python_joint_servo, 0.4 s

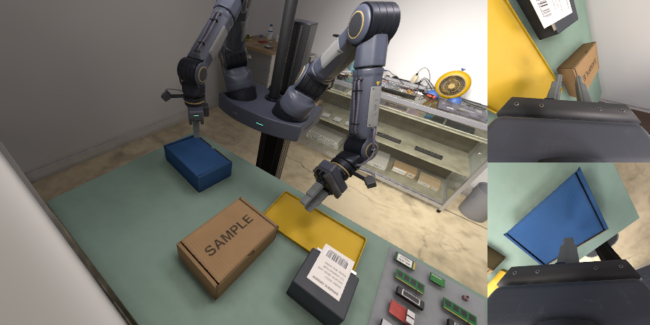R joints -50 56 -41 88 18 55 50, 480 -22 956, -3 -1 -100, -64 -77 3, 0. L joints 23 36 -31 109 -79 -51 101, 497 430 939, 80 -21 -56, 43 -45 78, 26. Torso joints 567. Base. Camera 959 497 1405, -66 -42 -63, -60 80 10
right.servo_j([-0.875, 0.982, -0.716, 1.545, 0.315, 0.956, 0.868])
right.gripper.move(0.000)
left.servo_j([0.404, 0.627, -0.546, 1.896, -1.370, -0.897, 1.765])
left.gripper.move(0.026)
torso.move(0.567)
base.move(0.000, 0.000, 0.000)

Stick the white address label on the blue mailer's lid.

right.servo_j([-0.816, 0.946, -0.652, 1.548, 0.235, 0.921, 0.626])
left.servo_j([0.570, 0.681, -0.530, 1.777, -1.313, -0.983, 1.993])
